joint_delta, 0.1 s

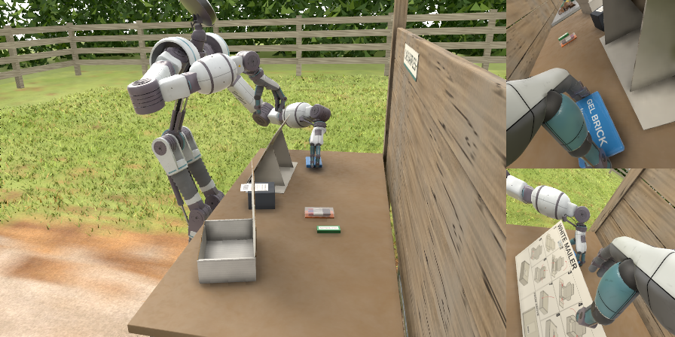R joints 72 75 -46 132 87 -65 3, 518 -238 352, 0 0 -100, 63 77 0, 80, tips 21 8 153, 30 108 154, 6 108 154. L joints 49 23 -35 90 64 -78 -42, 672 37 34, -7 -2 -100, -23 97 0, 119, tips 22 17 150, 30 -130 154, 6 -129 155. Torso joints 518. Base. Camera 1062 -2022 758, -31 89 -34, 95 32 -3

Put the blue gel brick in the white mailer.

R500500500501499499501501t500500500i500499500m500500500 L505519515554505472548492t498490502i500508503m500505501 B500500500
